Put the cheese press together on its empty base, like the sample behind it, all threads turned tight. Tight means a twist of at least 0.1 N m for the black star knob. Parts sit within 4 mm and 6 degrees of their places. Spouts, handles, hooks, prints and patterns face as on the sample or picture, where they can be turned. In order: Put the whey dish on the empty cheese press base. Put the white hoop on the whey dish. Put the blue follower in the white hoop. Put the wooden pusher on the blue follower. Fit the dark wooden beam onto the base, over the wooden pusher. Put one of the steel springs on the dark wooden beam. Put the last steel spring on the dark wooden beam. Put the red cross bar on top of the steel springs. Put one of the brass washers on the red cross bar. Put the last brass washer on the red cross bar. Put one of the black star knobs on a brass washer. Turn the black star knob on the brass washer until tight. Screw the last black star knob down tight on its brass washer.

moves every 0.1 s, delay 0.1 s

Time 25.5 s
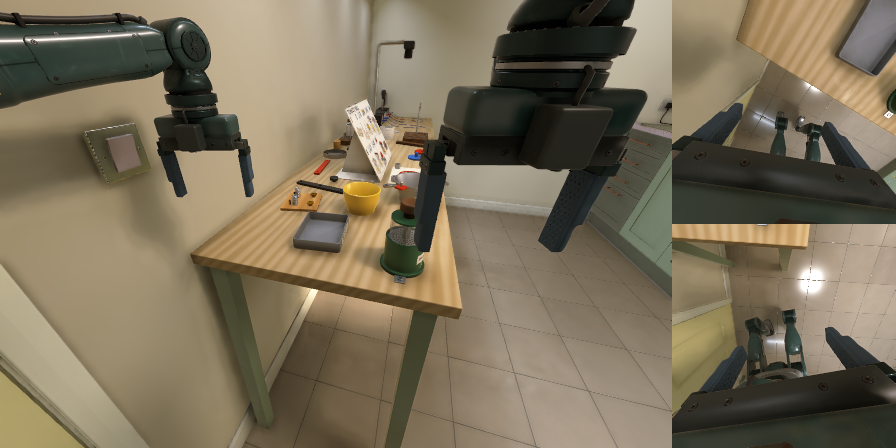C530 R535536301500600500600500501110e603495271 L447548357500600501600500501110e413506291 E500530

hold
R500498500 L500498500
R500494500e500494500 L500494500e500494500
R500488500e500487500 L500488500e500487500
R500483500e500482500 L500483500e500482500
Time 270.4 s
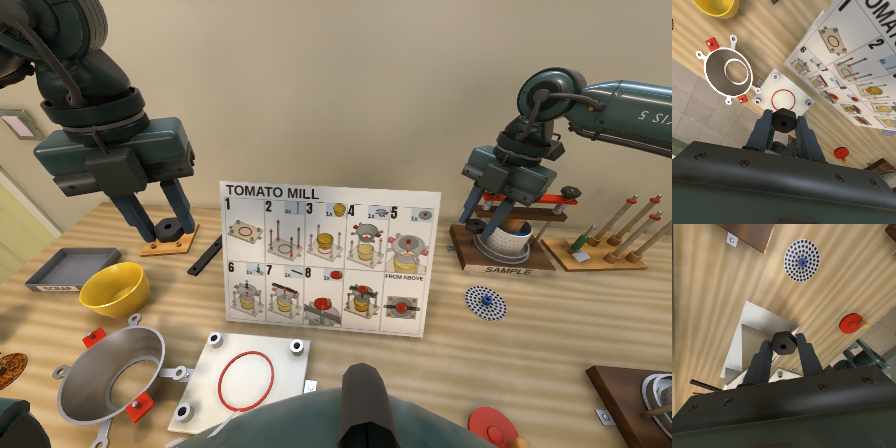C542 R563579332488599491563501423034e616525278 L448558309500600500594500535033e381520278 E505542

R502475462504488497500
R503475462504488497500
R503476463503487496500
R502476463503487496500e509490479
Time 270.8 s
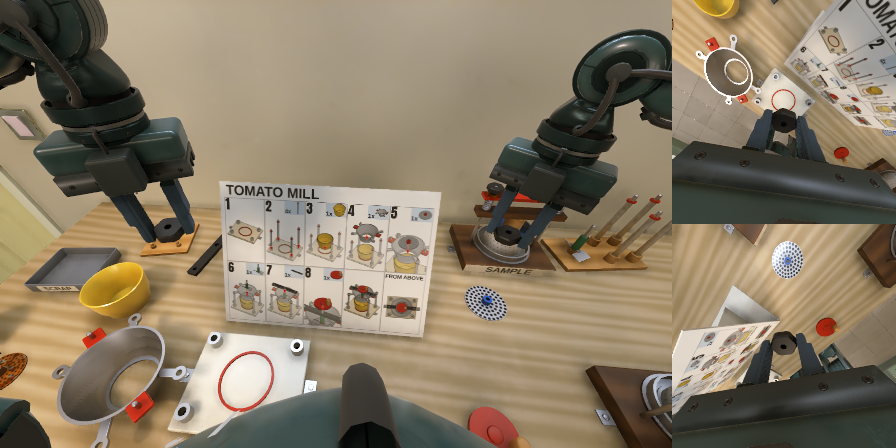C542 R564568315494600496577502436034e623522268 L448558309500600500594500535033e381520278 E505542

R502477465503488497500
R502479468502489497500
R502484475501492497500
R501490484501495498500
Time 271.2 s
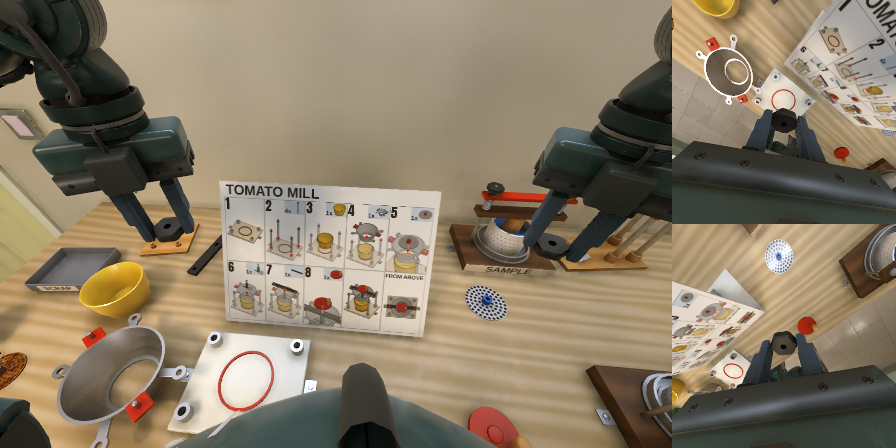C542 R565558302500600500586500449034e626519260 L448558309500600500594500535033e381520278 E505542

R500495492500497499500
hold
hold
hold
B499499500
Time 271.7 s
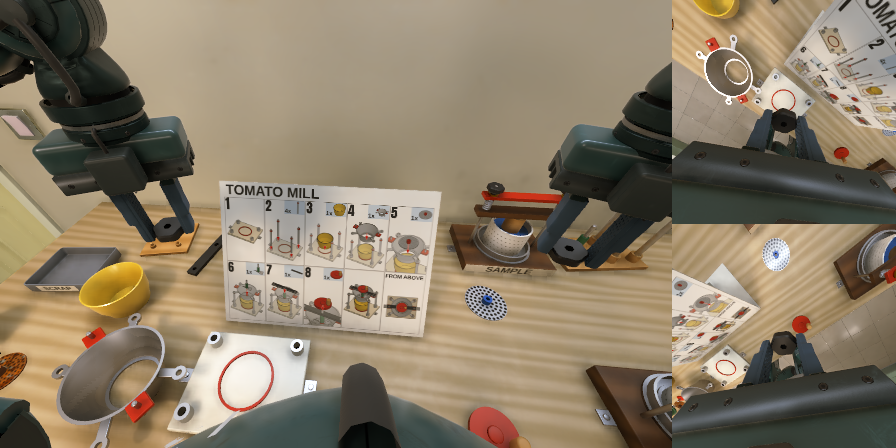C542 R565557300501600500587499451034e626519259 L448558309500600500594500535033e381520278 E505542

B494496500
B486489500
B477482500
B468475500
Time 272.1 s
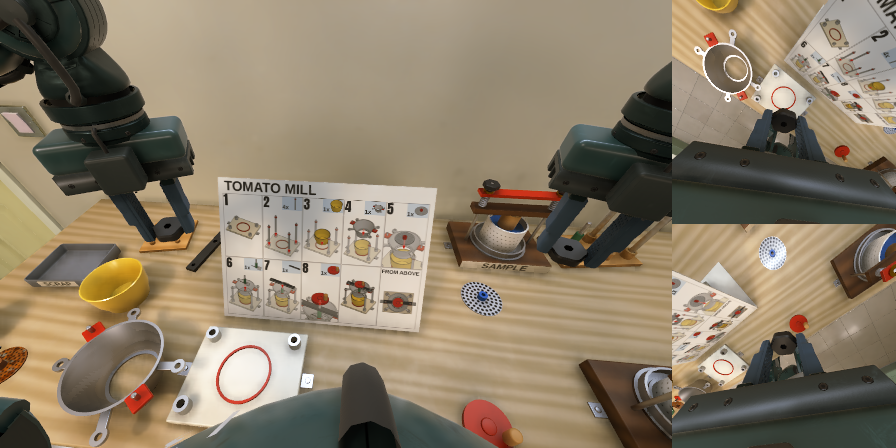C543 R565557300501600499587499451034e627519259 L448558308500600500594500535033e381520278 E505542

B462471500
B459469500
B459469500
B462470500
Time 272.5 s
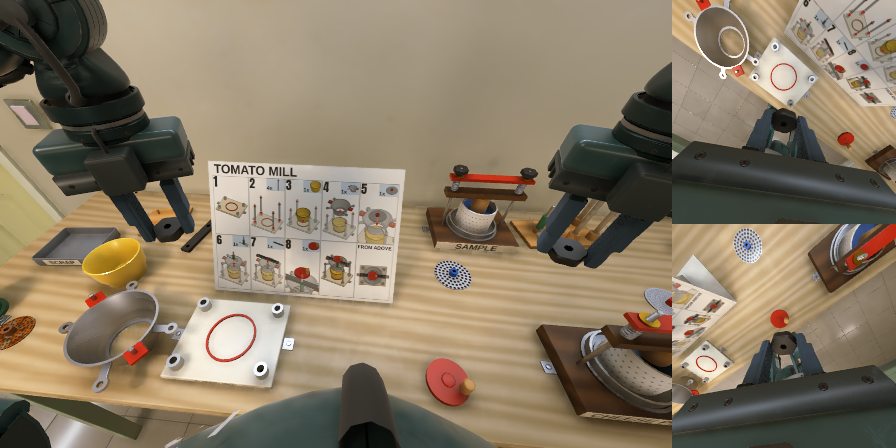C542 R565557300500600500587500451034e626519259 L448558309500600500594500535033e381520278 E505542

B467474500
R500500501 B474480500
B482487500
B492494500
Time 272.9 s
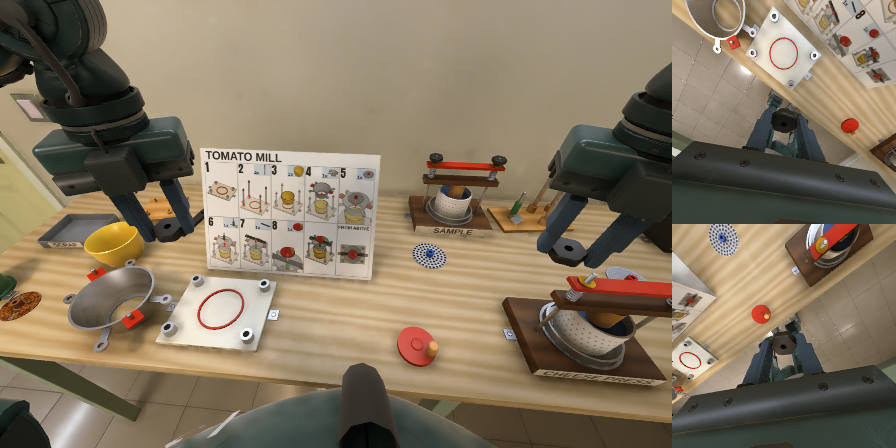C542 R565557300500600500587500451034e626519260 L448558309500600500594500535033e381520279 E505542

B499498499
B501496498
B501492496
B500487494
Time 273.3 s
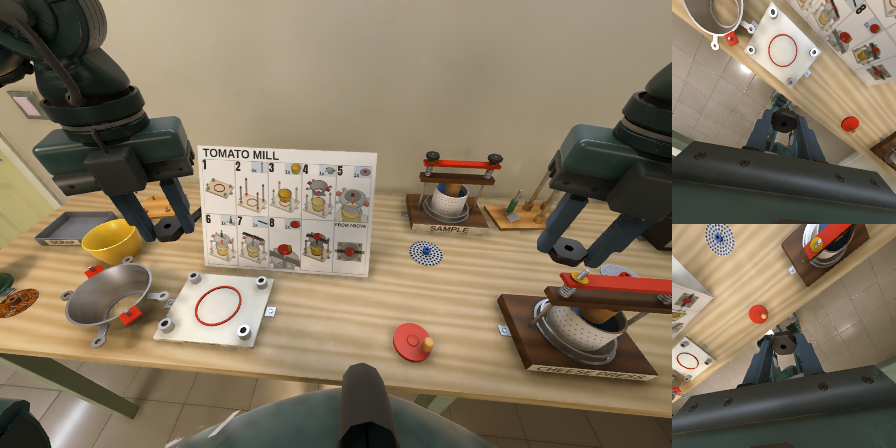C543 R565557300501600500587499451034e627519259 L448558309500600500594500535033e381520278 E505542

B500483492
B500480491
B500477490
B500474488
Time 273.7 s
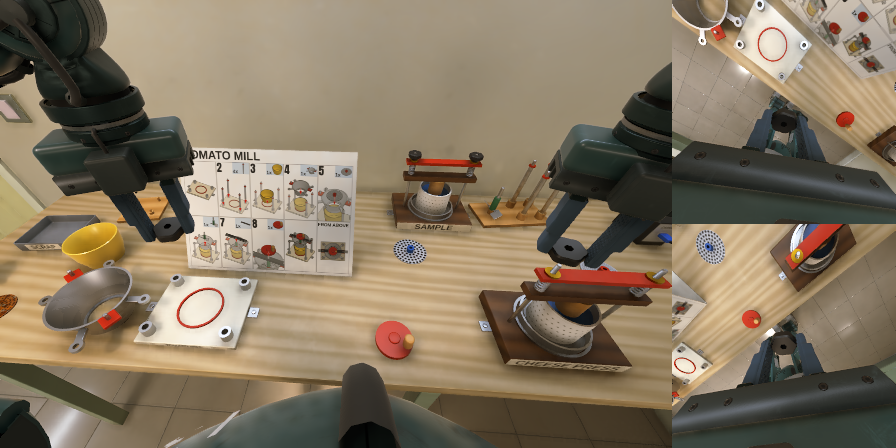C542 R565557300501600500587499451034e626519259 L448558309500600500594500535033e381520278 E505542

B500471487
B500469486
B500467485
B500466484
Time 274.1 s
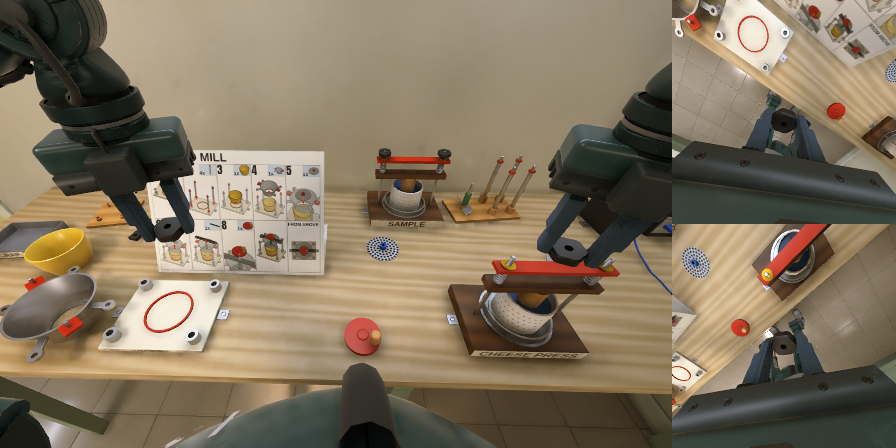C542 R565557300500600500587499451034e626519259 L448558309500600500594500535033e381520278 E505542

B500464483
B500463483
B500462482
B501462482
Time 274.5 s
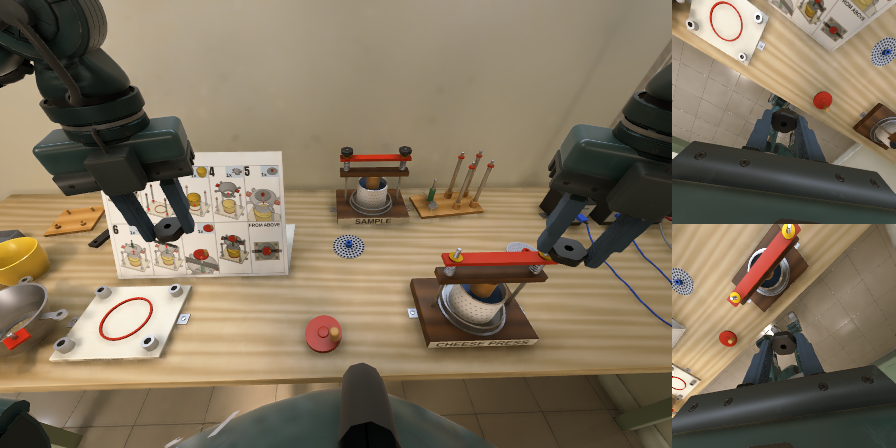C542 R565557300500600500587500451034e626519259 L448558309500600500594500535033e381520278 E505542

B501462483
B500463483
B500464483
B500466484
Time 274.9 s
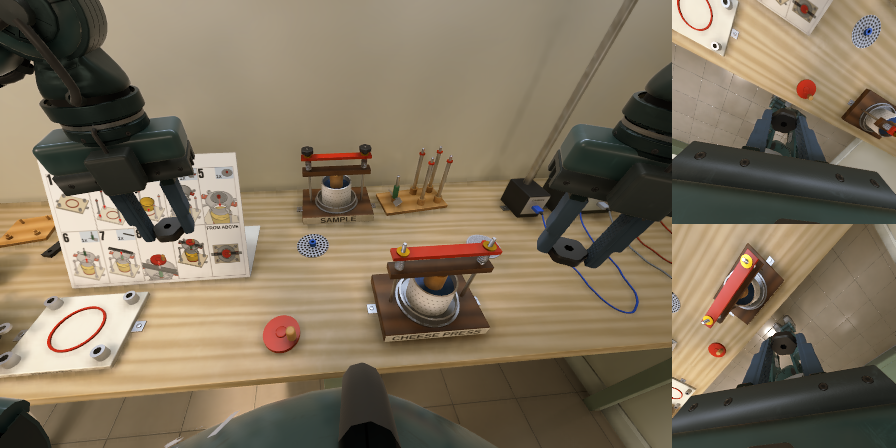C542 R565557300500600500587500451034e626519259 L448558309500600500594500535033e381520278 E505542

B500467485
B500469486
B500471487
B500474488
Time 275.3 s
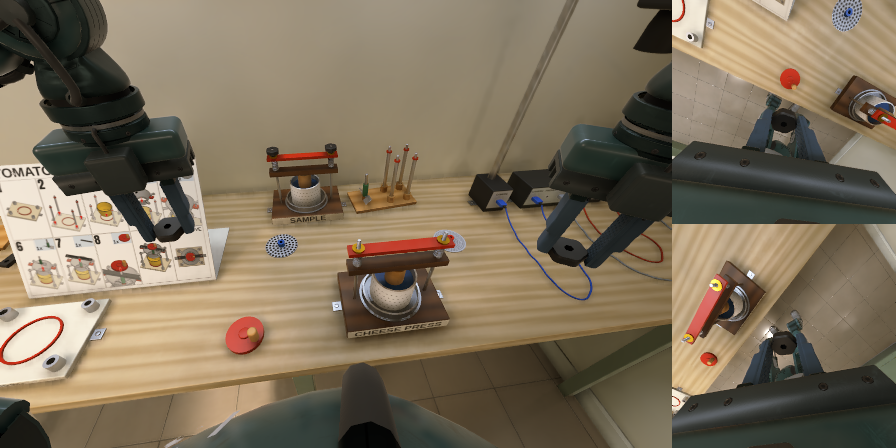C542 R565557300500600500587500451034e626519259 L448558309500600500594500535033e381520278 E505542

B501478489
B501481491
B500484492
B500487494
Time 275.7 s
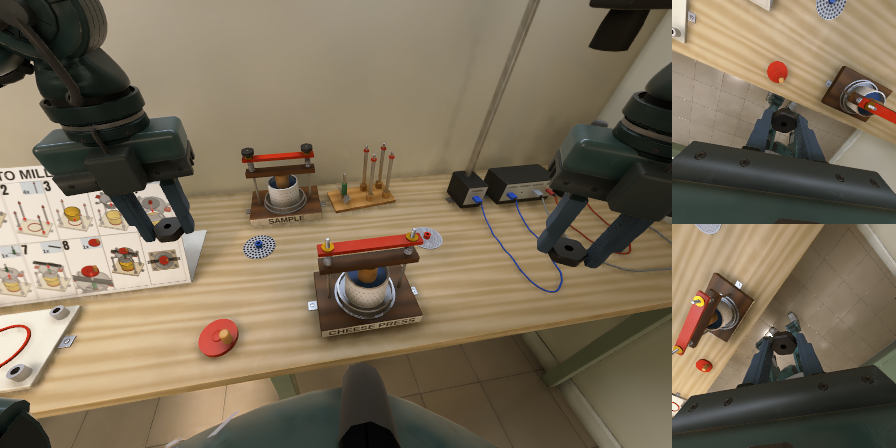C542 R565557300500600500587500451034e626519259 L448558309500600500594500535033e381520278 E505542

B500491496
B500495498
hold
hold
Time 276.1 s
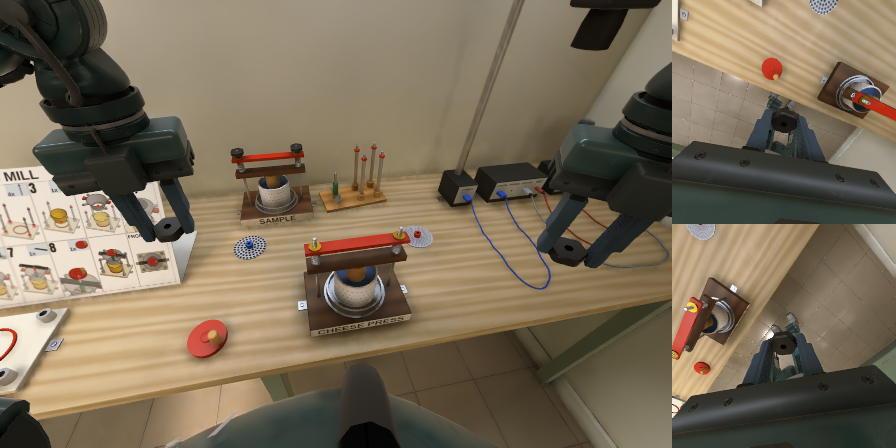C542 R565557300500600500587500451034e626519259 L448558309500600500594500535033e381520278 E505542

hold
hold
hold
L508503504499500500500
L516506508498500499500
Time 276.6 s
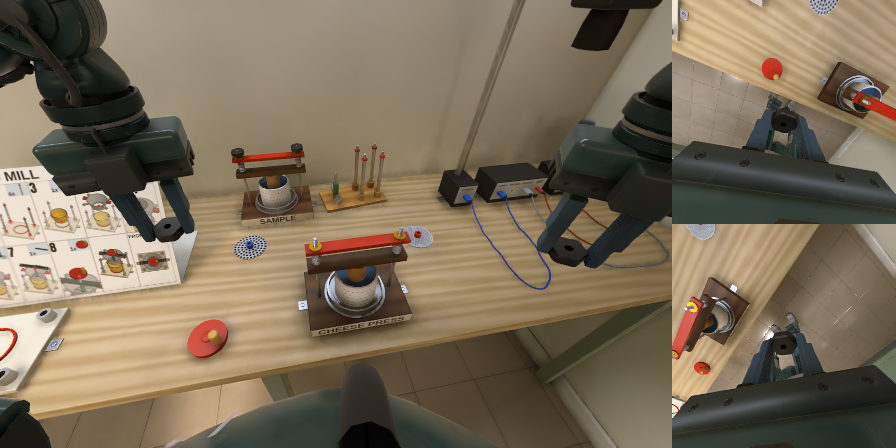C542 R565557300500600500587499451034e626519259 L448558309500600500594500535033e382520280 E505542

L525508513498501499500
L532510516497501499500
L536512519496501499500
L538513520496501499500e533496529
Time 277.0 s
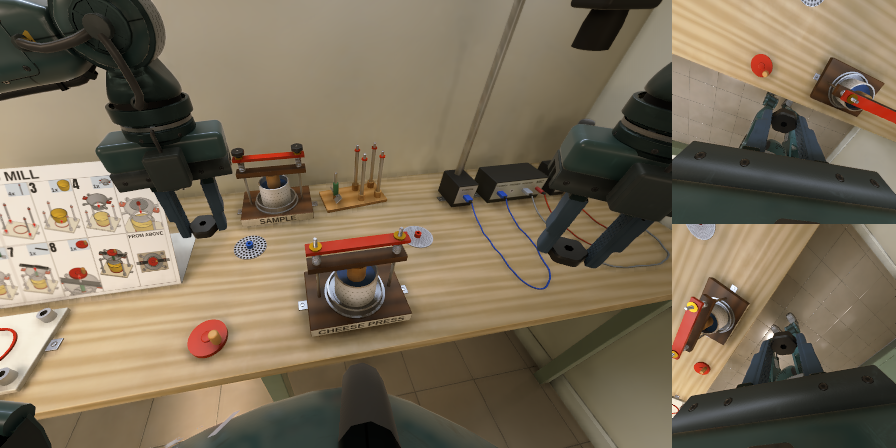C542 R565557300501600500587499451034e626519259 L460562315501600495594500534033e392518291 E505542

L539514520497501498500e535497527
L540514520497500498500
L539514520496500498500
L538515520496501498500
